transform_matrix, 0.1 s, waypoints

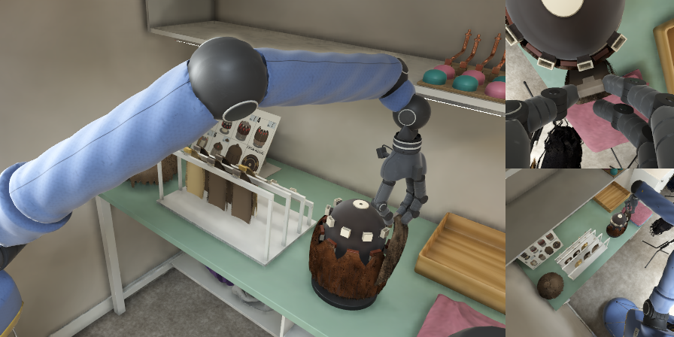R 354 -1076 310, -2 -9 -100, 48 -87 7, 19, tips 0 -23 176, 15 23 178, -15 15 176. Base. Camera -482 -799 850, 88 9 -47, 12 -99 5
matrix: 0.875 0.484 -0.018 0.354 0.480 -0.872 -0.093 -1.076 -0.061 0.073 -0.996 0.310; gripper: 0.019; thumb: 0.000 -0.023 0.176; index: 0.015 0.023 0.178; middle: -0.015 0.015 0.176
base: 0.000 0.000 0.000

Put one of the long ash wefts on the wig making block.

matrix: 0.870 0.492 -0.018 0.361 0.489 -0.868 -0.091 -1.069 -0.060 0.070 -0.996 0.292; gripper: 0.005; thumb: 0.000 -0.017 0.174; index: 0.015 0.013 0.175
base: 0.000 0.000 0.001
